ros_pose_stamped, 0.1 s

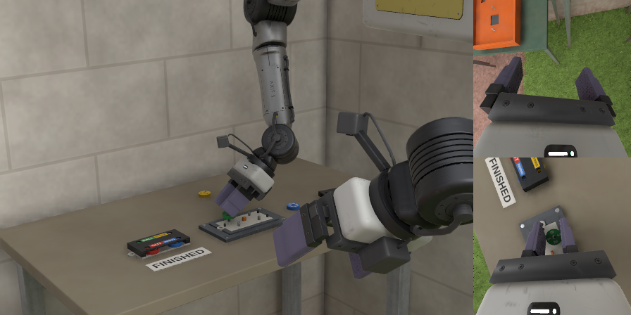R 229 -432 50, 73 -1 -68, 0 -100 0, 28. L 395 281 263, 35 -68 -65, -92 -12 -37, 94. Base. Camera 728 868 566, -36 -89 -28, -92 38 -3
right_pose: {position: {x: 0.2286, y: -0.4317, z: 0.0500}, orientation: {x: 0.916, y: -0.001, z: 0.400, w: 0.002}}
right_gripper: {position: 0.0277}
left_pose: {position: {x: 0.3948, y: 0.2811, z: 0.2634}, orientation: {x: 0.630, y: -0.653, z: 0.402, w: 0.121}}
left_gripper: {position: 0.0940}
base: {forward: 0.0000, left: 0.0000, turn_left: 0.000}

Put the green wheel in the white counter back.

right_pose: {position: {x: 0.2286, y: -0.4317, z: 0.0460}, orientation: {x: 0.916, y: -0.002, z: 0.400, w: 0.003}}
right_gripper: {position: 0.0202}
left_pose: {position: {x: 0.3948, y: 0.2810, z: 0.2634}, orientation: {x: 0.630, y: -0.654, z: 0.402, w: 0.121}}
